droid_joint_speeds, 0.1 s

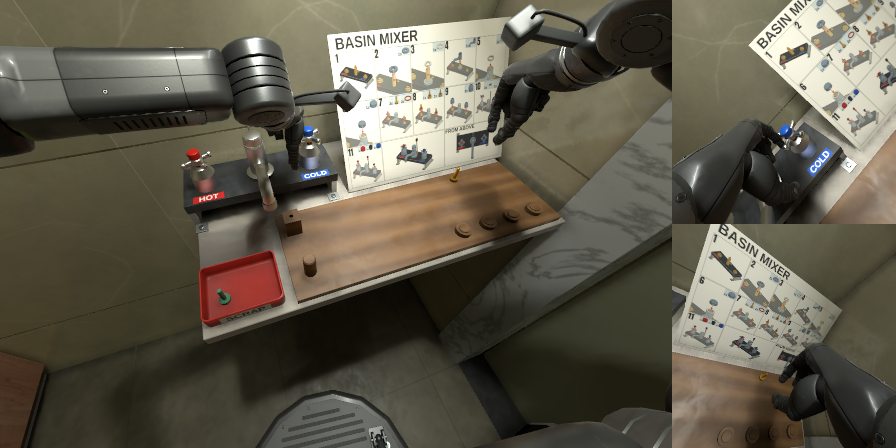R joints 109 75 -76 118 -107 90 -126, 454 -355 1083, 5 -1 -100, 97 -23 6, 7, tips 15 31 124, 16 63 126, 7 43 74, -10 40 66, -22 39 59. L joints 114 16 -101 95 63 -69 78, 558 -30 1012, 14 -2 -99, -98 16 -14, 37, tips 15 -12 125, 16 -84 125, 6 -44 74, -10 -40 66, -22 -39 60. Torso joints 245. Base. Head -11 46. Camera 113 -17 1328, 62 -13 -78, -19 -98 1

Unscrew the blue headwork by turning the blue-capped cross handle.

[0.01, -0.01, 0.01, -0.01, 0.01, 0.01, -0.01, 0.93, 0.000, 0.000, 0.000, 0.000, 0.000, 0.000, 0.000, 0.000, 0.000, 0.000, 0.000, 0.000, 0.000, 0.000, 0.000, 0.04, -0.25, 0.01, -0.06, 0.02, -0.09, 0.17, 0.63, 0.000, 0.000, 0.000, 0.000, 0.000, 0.000, 0.000, 0.000, 0.000, 0.000, 0.000, 0.000, 0.000, 0.000, 0.000, -0.005, 0.000, 0.000, 0.00, 0.00, 0.00]
